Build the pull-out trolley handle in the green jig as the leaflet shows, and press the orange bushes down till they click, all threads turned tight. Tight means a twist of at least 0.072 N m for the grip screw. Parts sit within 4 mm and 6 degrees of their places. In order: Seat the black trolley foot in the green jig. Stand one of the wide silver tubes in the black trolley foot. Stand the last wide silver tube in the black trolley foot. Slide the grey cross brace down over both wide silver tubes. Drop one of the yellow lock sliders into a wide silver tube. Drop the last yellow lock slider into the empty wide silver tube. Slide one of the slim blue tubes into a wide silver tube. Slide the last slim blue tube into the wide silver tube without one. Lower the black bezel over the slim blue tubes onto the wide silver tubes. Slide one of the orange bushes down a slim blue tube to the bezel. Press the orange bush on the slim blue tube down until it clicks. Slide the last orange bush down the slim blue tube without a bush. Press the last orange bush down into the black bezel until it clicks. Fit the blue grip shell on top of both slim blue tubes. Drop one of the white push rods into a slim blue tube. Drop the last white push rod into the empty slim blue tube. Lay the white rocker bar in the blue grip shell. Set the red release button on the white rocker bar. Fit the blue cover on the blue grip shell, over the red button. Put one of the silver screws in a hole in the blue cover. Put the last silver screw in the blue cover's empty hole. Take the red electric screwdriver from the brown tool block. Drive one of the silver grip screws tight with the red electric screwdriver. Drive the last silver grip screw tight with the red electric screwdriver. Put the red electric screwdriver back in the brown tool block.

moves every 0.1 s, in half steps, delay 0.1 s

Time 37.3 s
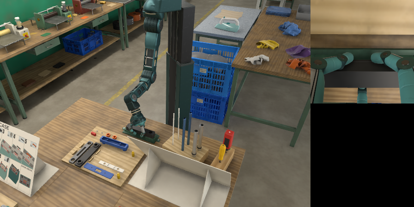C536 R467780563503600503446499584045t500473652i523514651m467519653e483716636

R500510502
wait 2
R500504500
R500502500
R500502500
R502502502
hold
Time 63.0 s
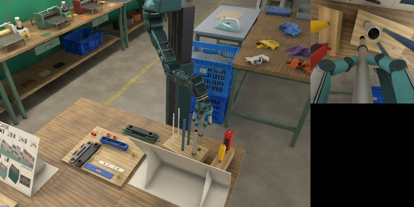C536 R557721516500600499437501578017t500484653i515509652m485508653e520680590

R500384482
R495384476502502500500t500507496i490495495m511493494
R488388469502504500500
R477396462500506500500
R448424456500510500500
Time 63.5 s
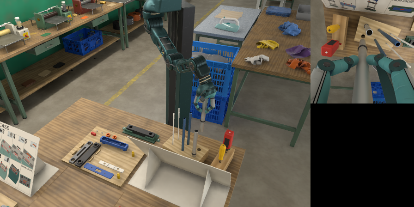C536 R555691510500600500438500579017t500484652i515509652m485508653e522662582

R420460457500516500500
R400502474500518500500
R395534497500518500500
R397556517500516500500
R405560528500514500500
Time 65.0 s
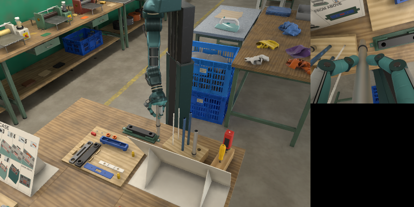C536 R496723536500600499470501595016t500484652i515509652m485508653e492702605

R473558580502506500500
R480554569t500509496i488494494m513492493
R489542546t500507497i490495495m511493494
R495532527i490495495
R499522512i490495495m511493494
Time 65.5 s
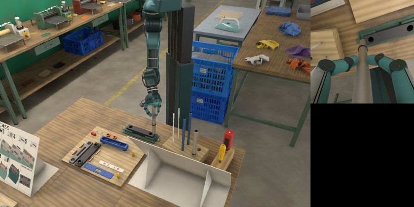C536 R491736553500600499473501596017t500484653i515509652m485508653e490714625

R501516506502502500500i490495495m511493494
R500510502
R500502500500500500500
hold
hold
R487504508
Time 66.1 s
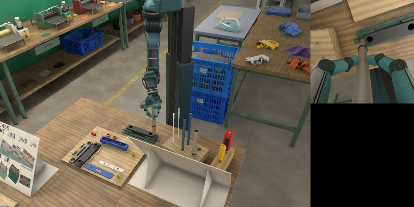C536 R491739555500600500474500596017t500484653i515509652m485508653e490715628

R476508517
R472512520
R476514517
R485514510
R495512505
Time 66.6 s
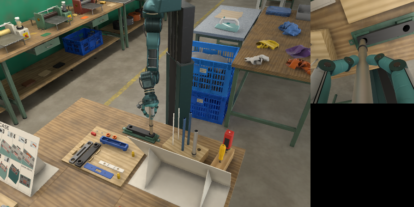C536 R486741558500600500474500596017t500484653i515509652m485508653e489716632

R500510500
R500508500
hold
R500502500
R500500500
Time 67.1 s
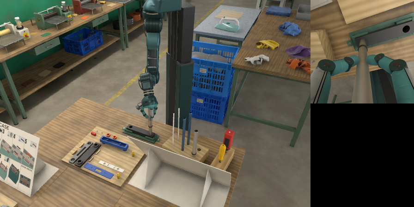C536 R485744558500600500474500596017t500484653i515509652m485508653e489716634

hold
R500500500
R500506500
R500514502
R500518502
R500516502498500500500
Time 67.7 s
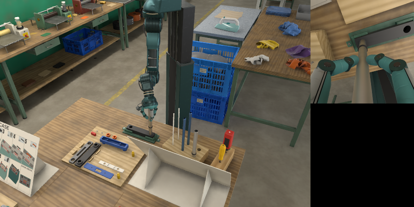C536 R485746559500600500474500596017t500484653i515509652m485508653e489717634

R500514502
R500512500
hold
hold
Rt500506497i492496496m509495496
Rt500502499i497499499m503498499
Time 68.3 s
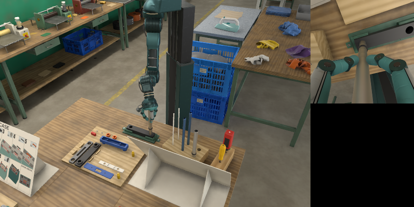C536 R485748559500600499474501596017t500484653i515509652m485509653e489717636

Rt500499500i501500500m499500500
Rt500499500i501501500m499501500
Rt500498500i501501500m499501500
Rt500498500i502501500m498501500
Rt500494500i505503500m495503500
Rt500492500i506503500m494503499
Rt500494500i504502500
hold
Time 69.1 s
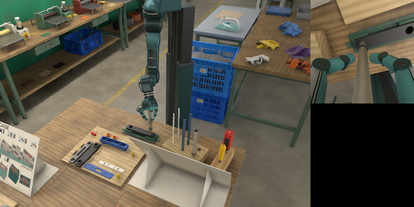C536 R485748559500600499474501596032t500475653i521512653m479512653e489717636

hold
hold
R498484502t500501500i499500500m501499500
R500460502
R500428498
R500410500
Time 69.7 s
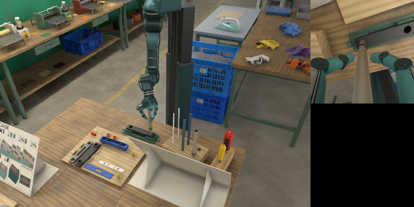C536 R485744559500600499474501596034t500475653i522513653m478513652e489717635

R500398500
R502398498
R509398491502498500500
R520402479502494500500
R539420457502488500500
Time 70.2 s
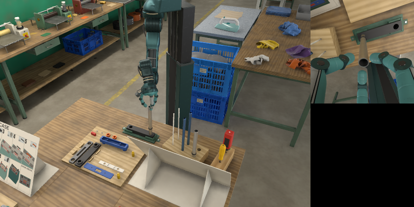C536 R486720558500600499473501596033t500475653i522512653m479512652e487711620

R559440436502484500500
R573460425500482500500
R579472422500482500500
R581480422500482500500
R581484422500482500500
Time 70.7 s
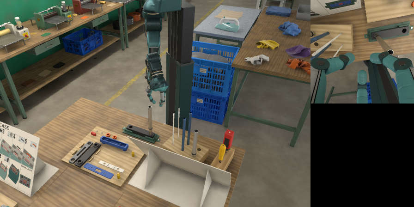C536 R501705543500600500461500592033t500475653i522512653m479512652e493699600

R583488423498482498500
R586490425498484498500
R588490427498486498500
R588490429498486500500
R590492431498486500500
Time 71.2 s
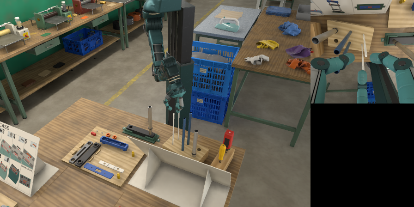C536 R523701523500600501447499585033t500475653i522512653m479512652e504684588

R589494435496486498500
R576494444496488498500
R559496459498492498500
R541498471498494498500
R528500480
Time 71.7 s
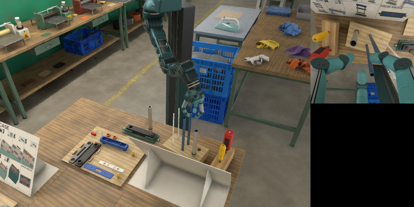C536 R543699508499600501438499579033t500475653i522512653m479512652e515666580

R516500486
R509500491
R503500496
hold
hold
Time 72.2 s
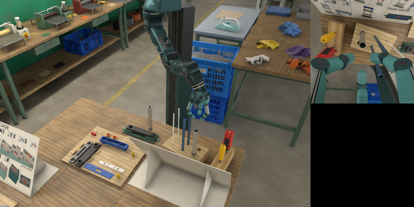C536 R548699505500600500437500578033t500475653i522512653m479512652e517660579

hold
R500504500
R500516500e500516500
R500534500e500534500
R500548500e500548500
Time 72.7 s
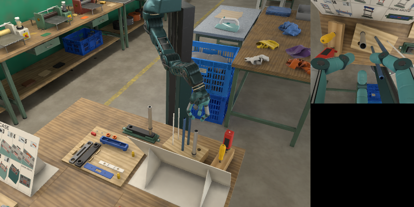C536 R548702505500600500437500578033t500475653i522512653m479512652e517661579

R500554500e500552502
R500554500e500550502
R500546500e500546500
R500540500e500542500
R498530502e500538498
